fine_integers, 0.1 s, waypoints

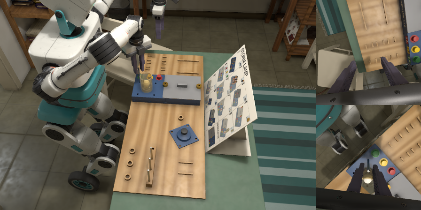R 312 80 140, 0 0 -100, 71 70 0, 24. L 371 329 188, 0 0 -100, 0 -100 0, 71. Base. Camera 604 -866 1049, -13 63 -77, 98 19 -2
31245,7992,13972,-12161,-28946,-2,2435,37093,32941,18843,-31388,44,-41,7055,0,0,0

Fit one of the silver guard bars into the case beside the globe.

31241,7988,14039,-12208,-29000,-40,2182,37094,32939,18836,-31381,174,31,7055,-1,1,6
